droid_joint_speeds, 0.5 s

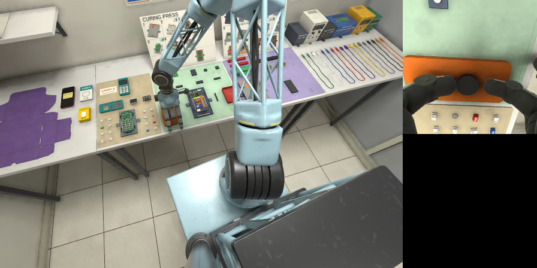R joints 24 43 42 126 -56 32 -111, 565 111 33, 0 3 -100, -99 12 0, 35, tips 0 -30 158, 30 96 176, 0 28 160, -30 96 176. Torso joints 502. Base. Camera -2 179 832, 42 -18 -89, -39 -92 0

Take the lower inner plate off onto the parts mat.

[0.59, -0.02, 0.09, 0.17, 0.02, -0.16, -0.47, 0.72, 0.000, -0.002, 0.000, 0.000, 0.044, -0.032, 0.000, 0.000, 0.000, 0.000, 0.046, -0.030, 0.002, 0.000, 0.000, 0.000]
